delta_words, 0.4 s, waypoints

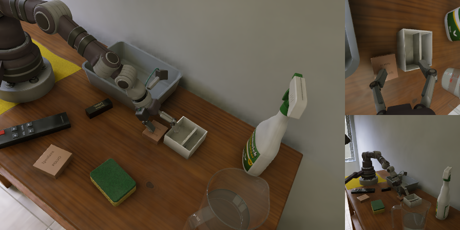R 47 545 410, 52 85 -5, 80 -50 -33, 68. Camera 593, 10 76 64, 99 -13 0

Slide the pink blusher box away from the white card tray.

R left 50 up 3 near 35 tipright 4 open 1
